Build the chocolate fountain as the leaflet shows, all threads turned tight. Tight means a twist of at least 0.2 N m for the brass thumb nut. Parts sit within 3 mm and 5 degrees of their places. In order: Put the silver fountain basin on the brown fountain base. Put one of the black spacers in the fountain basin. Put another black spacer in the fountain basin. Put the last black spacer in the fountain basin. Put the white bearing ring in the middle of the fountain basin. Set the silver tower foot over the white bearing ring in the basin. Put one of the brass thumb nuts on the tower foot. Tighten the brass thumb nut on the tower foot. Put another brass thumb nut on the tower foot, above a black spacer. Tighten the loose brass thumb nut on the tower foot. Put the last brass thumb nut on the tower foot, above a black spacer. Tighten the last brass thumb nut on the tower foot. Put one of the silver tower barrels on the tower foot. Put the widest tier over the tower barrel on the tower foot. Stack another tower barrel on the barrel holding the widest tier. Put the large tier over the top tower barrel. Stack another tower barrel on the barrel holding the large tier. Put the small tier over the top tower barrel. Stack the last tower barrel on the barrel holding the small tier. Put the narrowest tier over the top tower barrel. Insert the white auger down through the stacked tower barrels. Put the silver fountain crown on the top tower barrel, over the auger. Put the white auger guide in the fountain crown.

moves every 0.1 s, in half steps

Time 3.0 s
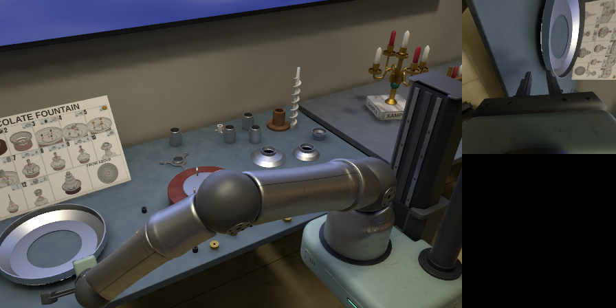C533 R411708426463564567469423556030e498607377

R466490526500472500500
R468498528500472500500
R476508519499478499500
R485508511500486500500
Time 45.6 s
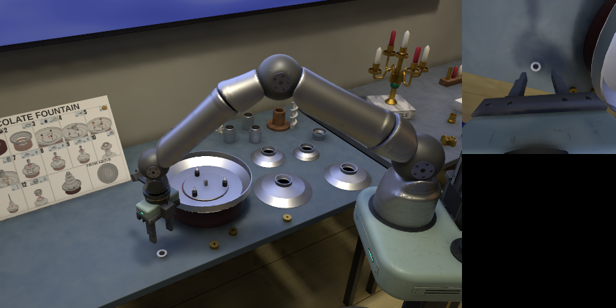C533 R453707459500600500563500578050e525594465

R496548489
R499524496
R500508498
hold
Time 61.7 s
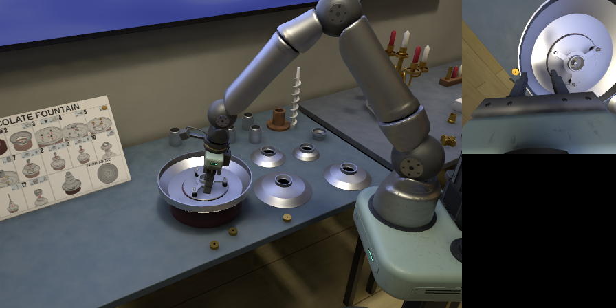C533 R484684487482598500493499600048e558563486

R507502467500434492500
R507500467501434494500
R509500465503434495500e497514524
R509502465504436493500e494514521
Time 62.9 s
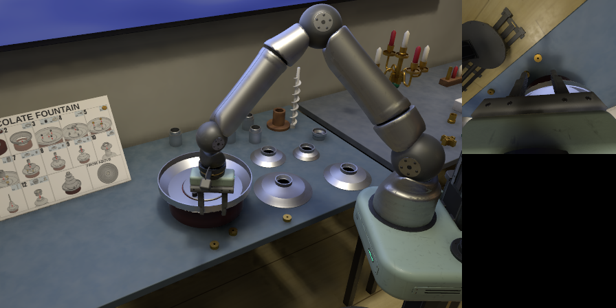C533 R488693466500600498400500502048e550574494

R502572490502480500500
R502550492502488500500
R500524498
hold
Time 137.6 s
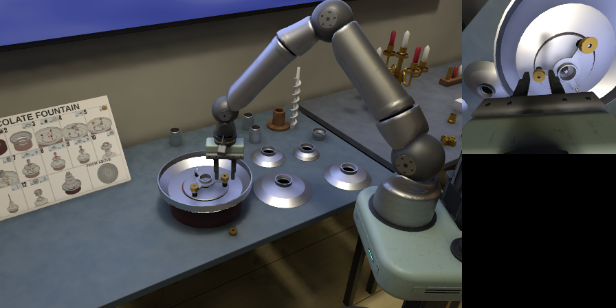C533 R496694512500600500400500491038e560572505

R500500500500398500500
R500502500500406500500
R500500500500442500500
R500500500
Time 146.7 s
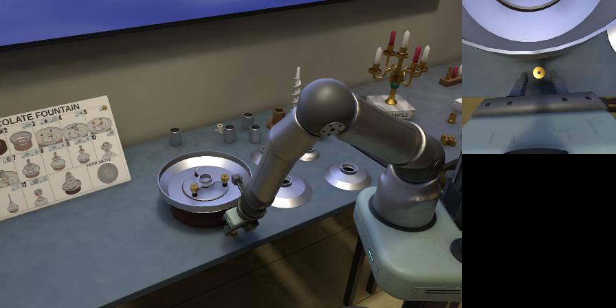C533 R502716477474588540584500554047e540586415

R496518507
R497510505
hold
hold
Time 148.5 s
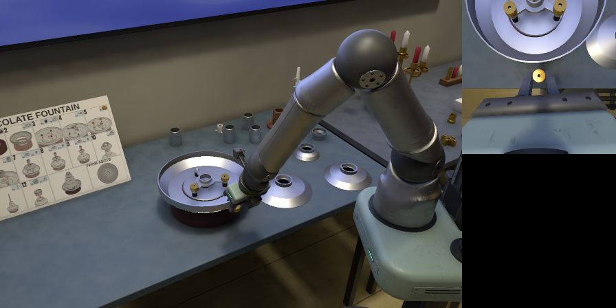C533 R503690476474588539583500555025e556565421

R484402509500482500500e574426570
R466418516500462500500
R451434521500446498500
R453454523500448500500
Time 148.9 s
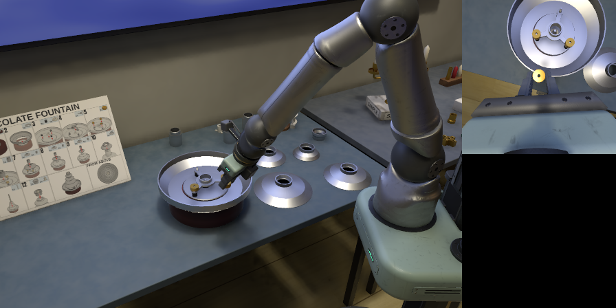C533 R495673480464588530562499578025e569552440

R464474519500456502500e513486576
R469484514500460500500e505494566
R471488515500464500500e504496570
R472492517500464500500e504500574
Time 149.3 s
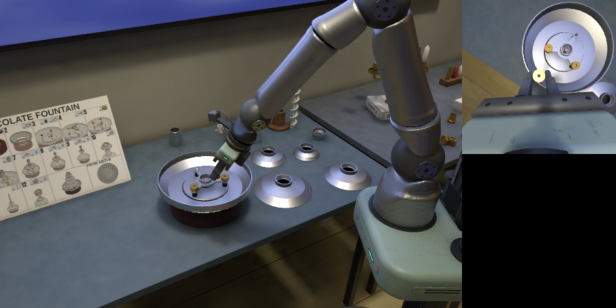C533 R488670483456588518537499593025e571550457

R475498515500464500500e501506576
R475500515498464500500e500510580
R476500518498462500500e502514584
R475500522500456502500e504518591
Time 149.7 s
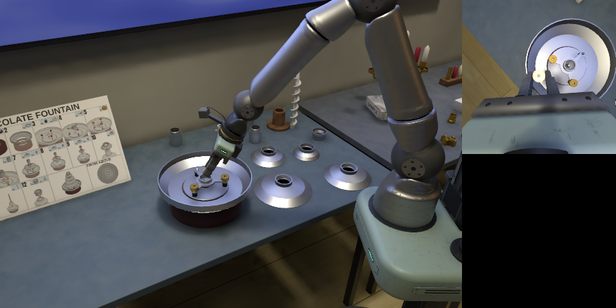C533 R483670487454589504508500600025e571552474

R475500524500454502500e506524595
R474500527500450500500e505534599
R471502533500440500500e506548611
R472502537498432500500e505562619
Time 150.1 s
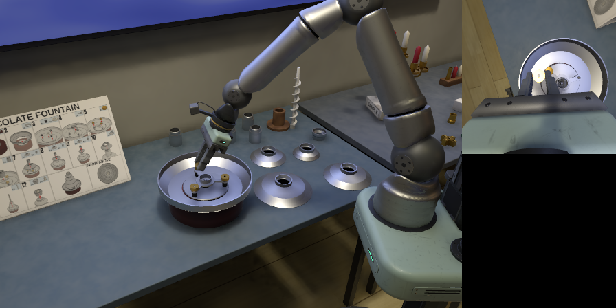C533 R477670493456589485466500594025e572559495

R477500542498430500500
R483500546500432502500
R486500548500432502500
R490504551500430500500
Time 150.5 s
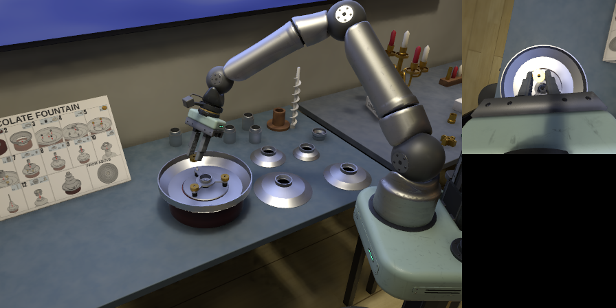C533 R473670504470588464423500564025e572575517

R493508554500430500500
R499518555500432500500
R503532558500432500500
R503546558500432500500
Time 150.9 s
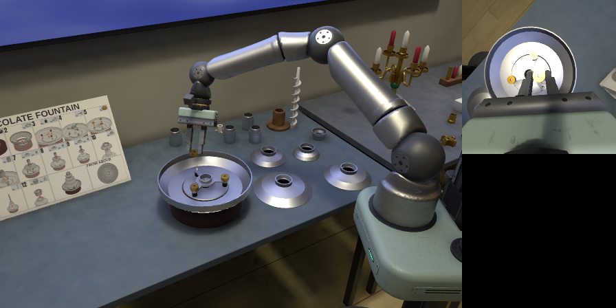C533 R473674515490588454402500522025e564594527

R503558556500436500500
R505560546502450500500
R503554525502472500500
R501538506
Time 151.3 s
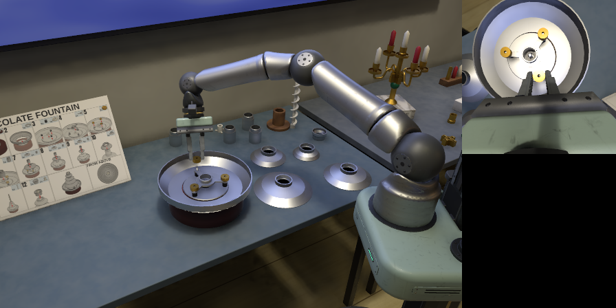C533 R474687525507588453401500485025e554611528

R500518500502498500500
R500504500
hold
hold
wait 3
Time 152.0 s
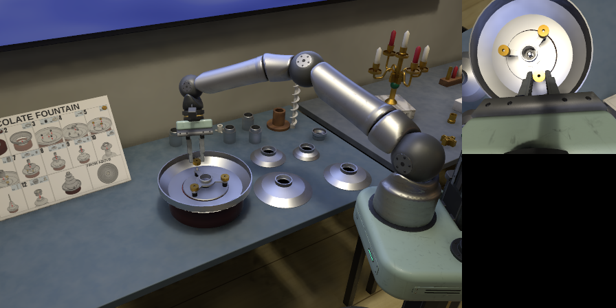C533 R474688525507588454401500485025e553612528

R500506500498500498500
R500512498499500496500
R500516498
R500516500
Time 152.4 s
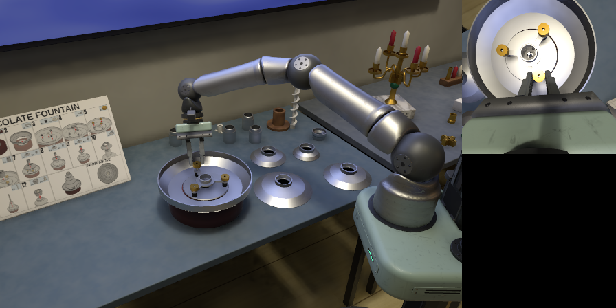C533 R474691524509588453401502485025e552614528

R500514502
R500514500
hold
hold
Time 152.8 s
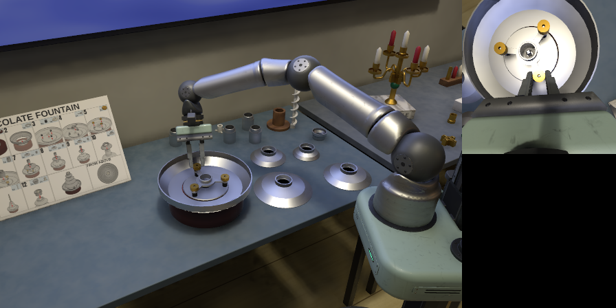C533 R474693525509588453401501485025e552615528

R500504498500500500513
hold
R500502500
hold
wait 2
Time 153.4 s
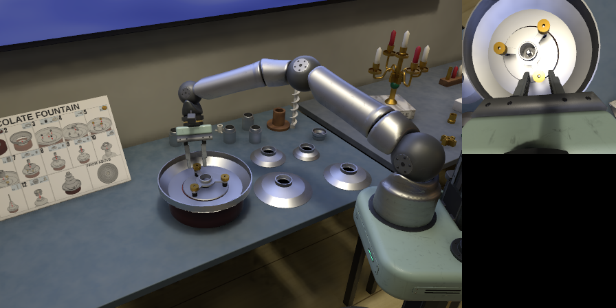C533 R474693525509588453401501485038e552615528

R500500500512500502500
R500502500526500505500
R500500500531500506500
R500502502532500504500
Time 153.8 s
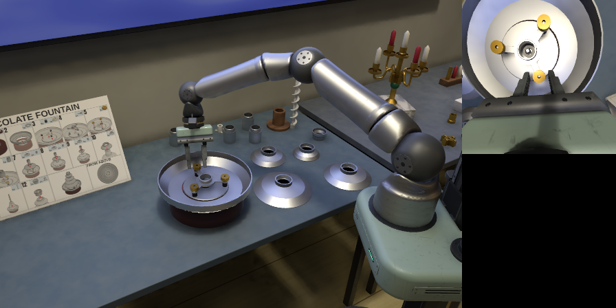C533 R474694525506594467401501485038e553607526

R500500502532500504500
R500500502531500506500e504452478
R500500500531500506500
R500502500529500506500
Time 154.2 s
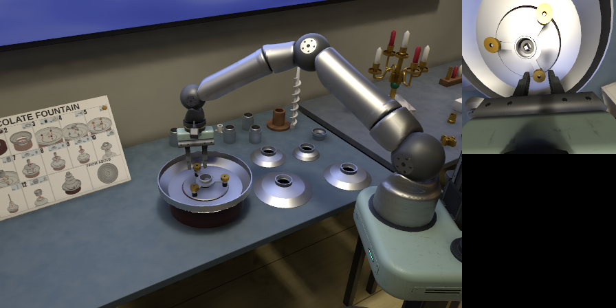C533 R474694525502600491401501485038e554596521

R498500500520500504500
hold
hold
hold
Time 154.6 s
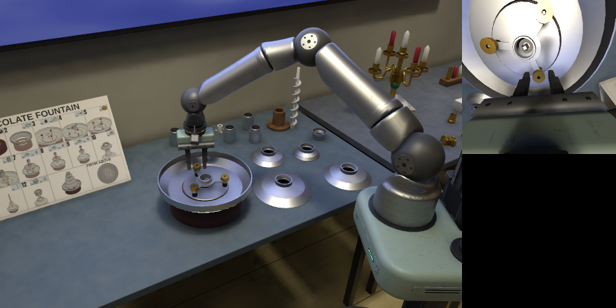C533 R474694525500600500401500485038e553593518

R500500500500472498500
R500500500500442498500
R500502500500432500500
R500500500500436500500
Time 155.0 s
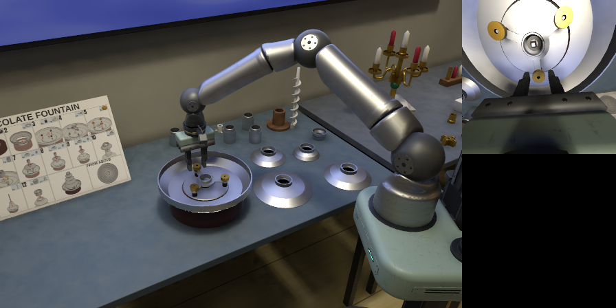C533 R474694525501600500412501452038e554595520

R500500500500462500500
hold
hold
R500500500
R500500500500500500474
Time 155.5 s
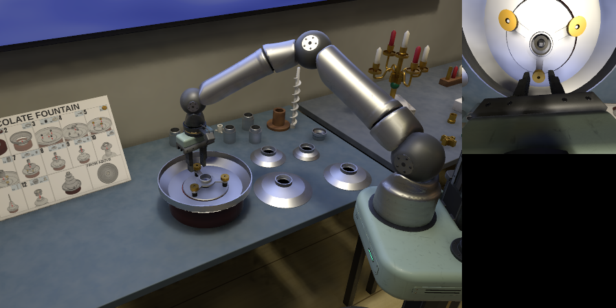C533 R474694525501600500422501438038e554595521

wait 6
R500502500
hold
hold
R500502500500544500500e498500498
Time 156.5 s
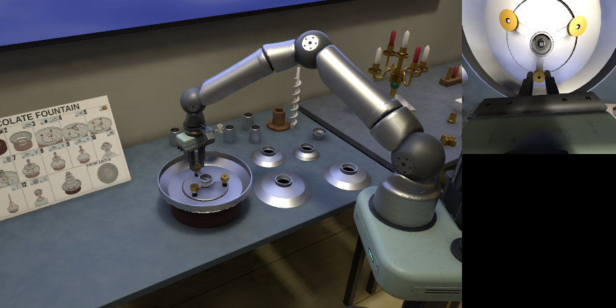C533 R474694525501600500422501438023e554595521

R500502500500590500500
R500502500500604500500
R500502500500606500500
R500502500500606500500
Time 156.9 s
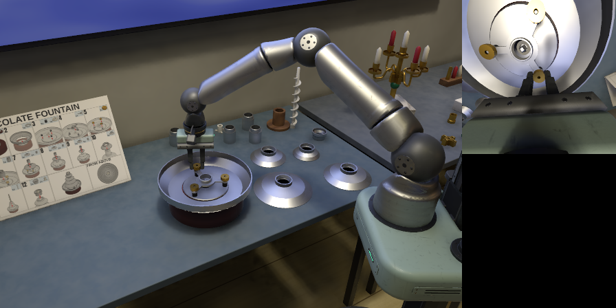C533 R474694525501600499400501507023e552592517

R500502500500606500500
R500502500500604500500
R500502500500604500500
R500502500500606500500e489486475
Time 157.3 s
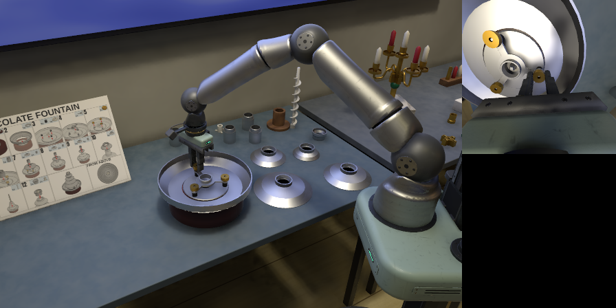C533 R474694525500600499436501577023e549588510

R500502498500604500500
R500502498500604500500
R500502498500606500500
R500502498500606500500
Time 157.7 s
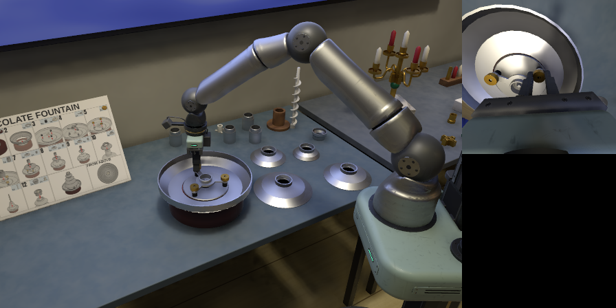C533 R474694525499600499502501600023e546585504

R500502498500604500500e485492473
R500502498500604500500
R500502498500604500500
R500502498500604500500
